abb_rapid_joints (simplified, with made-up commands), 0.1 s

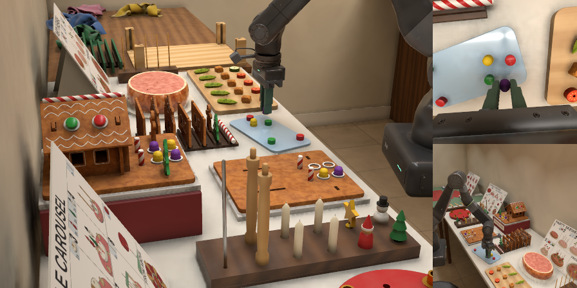R joints 17 41 97 0 42 -33, 473 -192 46, 0 0 -100, 28 -96 0, 18. Torso joints 435. Base. Camera 562 1266 580, 3 -91 -40, -100 -3 0
MoveAbsJ [16.5,41.1,97.0,-0.3,41.7,-32.7], v10, fine, tool0;
g_MoveTo 18.3;
Set_torso [434.7];
Set_base [0.0,0.0,0.0];

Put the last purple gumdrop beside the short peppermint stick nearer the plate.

MoveAbsJ [10.2,36.9,102.5,-0.2,40.6,-26.4], v400, fine, tool0;
g_MoveTo 16.1;
Set_base [-0.2,-0.2,0.0];
